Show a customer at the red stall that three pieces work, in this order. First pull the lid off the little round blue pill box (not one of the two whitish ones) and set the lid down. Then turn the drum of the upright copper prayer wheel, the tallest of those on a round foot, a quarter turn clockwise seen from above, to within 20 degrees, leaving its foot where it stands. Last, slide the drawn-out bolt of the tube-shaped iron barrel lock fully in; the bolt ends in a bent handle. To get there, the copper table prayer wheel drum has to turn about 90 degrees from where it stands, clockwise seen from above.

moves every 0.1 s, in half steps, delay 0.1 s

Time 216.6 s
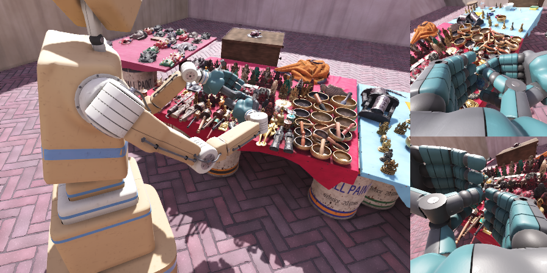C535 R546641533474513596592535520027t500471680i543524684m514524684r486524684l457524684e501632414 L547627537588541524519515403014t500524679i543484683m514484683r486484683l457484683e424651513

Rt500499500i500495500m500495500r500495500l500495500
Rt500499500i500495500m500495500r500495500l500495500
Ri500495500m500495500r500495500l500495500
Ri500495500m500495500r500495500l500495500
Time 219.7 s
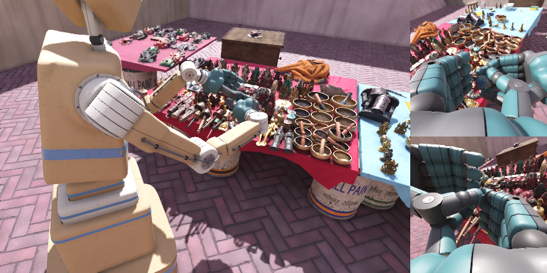C535 R546641533474513596592535520012t500474679i543512684m514512684r486512684l457512684e501632414 L545625538588542523519514403040t500534681i543468683m514468683r486468683l457468683e423650516

L485480507484502515500
L489488505475504522500
L494498502470504526500
L496500501467504529500
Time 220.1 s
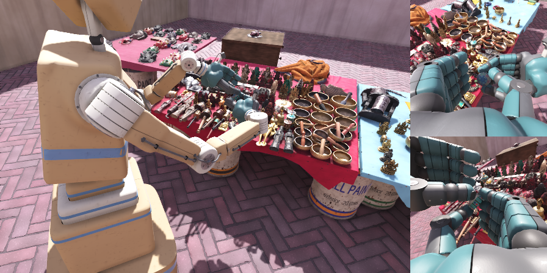C535 R546641533474513596592535520012t500474679i543512684m514512684r486512684l457512684e501632414 L543624539581557513516500401049t500539681i543464683m514464683r486464683l457464683e427640532

L496500499466506531500
L494500502466506531500
L494502502467504529500
L496502501467504529500
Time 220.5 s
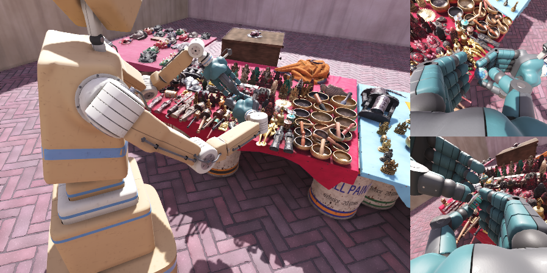C535 R546641533474513596592535520012t500474679i543512684m514512684r486512684l457512684e501632413 L542626539567574494516479404049t500539681i543464683m514464683r486464683l457464683e433628543

L498502501469504528500
L501504498479504519500
L503508495488502510500
L503504495
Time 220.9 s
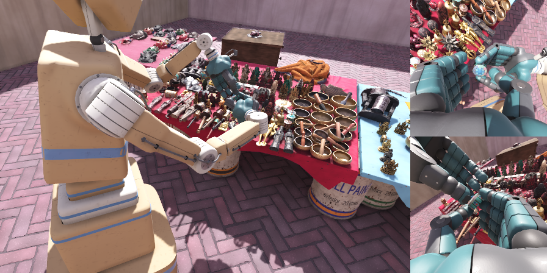C535 R546642533474513596592535520012t500474679i543512684m514512684r486512684l457512684e501632413 L542628539554581479518465408049t500539681i543464683m514464683r486464683l457464683e439622546

L501500496
hold
hold
L499496498500500500500
Rt500510497i500494497m500494497
